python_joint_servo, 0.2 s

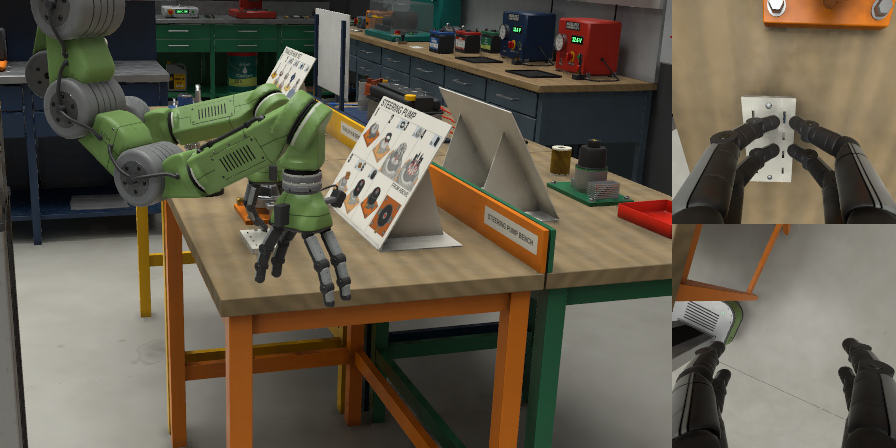R joints 46 1 41 76 105 165 118, 385 -507 105, 1 0 -100, 52 -86 1, 126, tips 18 -74 147, 18 74 147, -18 74 147, -18 -74 147. L joints -20 -14 58 61 131 132 -28, 461 55 39, 0 0 -100, 100 0 0, 9, tips 18 13 146, 18 -13 147, -18 -12 147, -18 12 147. Torso joints 803. Base. Camera 35 -1794 589, 29 92 -28, 96 -29 2
right.servo_j([0.798, 0.026, 0.724, 1.326, 1.835, 2.880, 2.062])
right.gripper.move(0.126)
right.move_thumb(0.018, -0.074, 0.147)
right.move_index(0.018, 0.074, 0.147)
right.move_middle(-0.018, 0.074, 0.147)
right.move_ring(-0.018, -0.074, 0.147)
left.servo_j([-0.356, -0.250, 1.014, 1.061, 2.294, 2.309, -0.495])
left.gripper.move(0.009)
left.move_thumb(0.018, 0.013, 0.146)
left.move_index(0.018, -0.013, 0.147)
left.move_middle(-0.018, -0.012, 0.147)
left.move_ring(-0.018, 0.012, 0.147)
torso.move(0.803)
base.move(0.000, 0.000, 0.000)

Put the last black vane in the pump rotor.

right.servo_j([0.799, 0.026, 0.724, 1.325, 1.836, 2.880, 2.061])
left.servo_j([-0.351, -0.249, 0.980, 1.076, 2.326, 2.265, -0.470])
